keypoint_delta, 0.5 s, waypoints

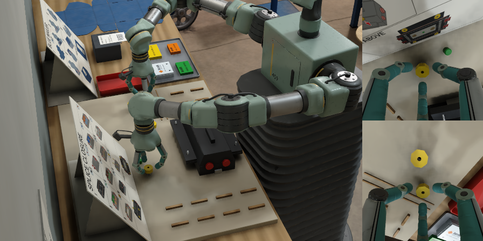R -173 1226 1707, 0 100 -1, -26 1 97, 44, tips 0 -30 146, 26 15 146, -26 15 146. L -137 1226 1310, 0 100 0, -42 0 91, 44, tips 0 30 147, 26 -15 147, -26 -15 147. Base. Camera 1291, -2 62 78, 100 2 0

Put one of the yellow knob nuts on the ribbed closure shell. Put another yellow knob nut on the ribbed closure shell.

R500510499495500520505500484t500510500i493496500m507495500 L500510500506500487494500513t500491499i492505499m508505499 B501500501
